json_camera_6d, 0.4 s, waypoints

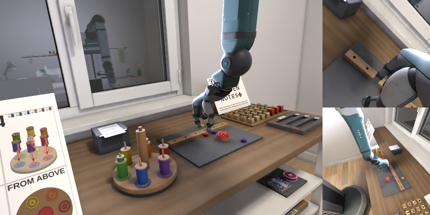R 142 63 636, 8 96 26, -50 -19 85, 16, tips 15 25 124, 15 68 126, 6 44 74. Base. Camera 323, -9 -96 -26
{"arm": {"position": [0.142, 0.063, 0.636], "rotation": [-0.863, 0.197, -0.466, -0.499, -0.185, 0.846], "gripper": 0.016, "thumb": [0.015, 0.025, 0.124], "index": [0.015, 0.068, 0.126], "middle": [0.006, 0.044, 0.074]}, "base": [0.000, 0.000, 0.000]}

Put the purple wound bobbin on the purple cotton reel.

{"arm": {"position": [0.278, 0.074, 0.655], "rotation": [-0.961, 0.150, -0.235, -0.264, -0.227, 0.937], "gripper": 0.016, "thumb": [0.015, 0.024, 0.125], "index": [0.015, 0.069, 0.125], "middle": [0.006, 0.043, 0.074]}, "base": [0.000, 0.000, 0.000]}
